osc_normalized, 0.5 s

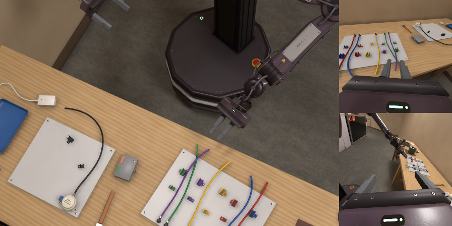R 459 -39 1075, -17 93 -32, 89 28 36, 110. L 493 467 916, 87 -2 -49, -4 -100 -2, 24. Base. Camera 968 934 2743, -21 -32 -92, -71 70 -8

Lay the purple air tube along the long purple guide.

[0.001, 0.002, 0.000, 0.000, 0.000, 0.000, -1.00, 0.173, -0.021, -0.365, -0.029, -0.003, -0.090, 0.57, 0.000, 0.000, 0.000]
